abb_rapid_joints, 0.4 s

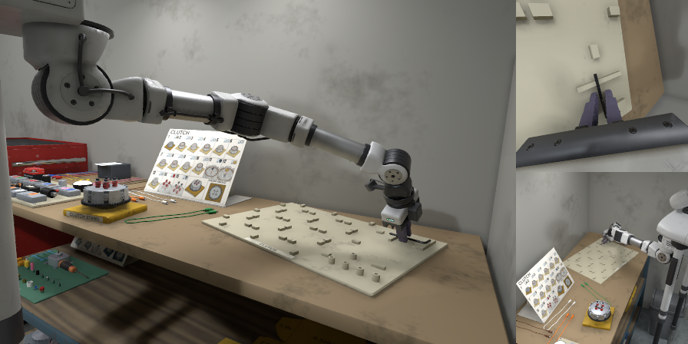R joints -2 89 110 58 113 60 18, 948 -266 28, 53 6 -84, 84 4 54, 14. Torso joints 680. Base. Camera 114 -636 299, 64 75 -14, 76 -65 4
MoveAbsJ [-2.2,88.8,110.5,58.0,112.9,59.6,18.4], vmax, fine, tool0;
g_MoveTo 13.6;
Set_torso [680.2];
Set_base [0.0,0.0,0.0];

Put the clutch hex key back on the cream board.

MoveAbsJ [-2.5,89.1,110.5,59.0,112.8,60.0,18.0], vmax, fine, tool0;
g_MoveTo 10.1;
Set_base [-0.3,0.0,0.0];
